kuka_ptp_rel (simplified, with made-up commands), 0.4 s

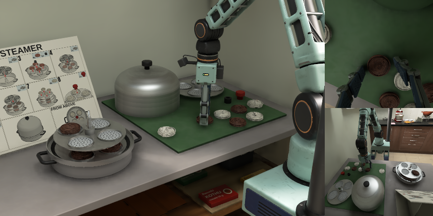R joints 21 29 16 104 -10 48 -46, 507 -73 34, 0 0 -100, 71 -71 0, 72. Torso joints 212. Base. Camera -507 824 636, 75 -54 -40, -58 -81 0

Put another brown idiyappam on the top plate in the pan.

GRIP(51.2)
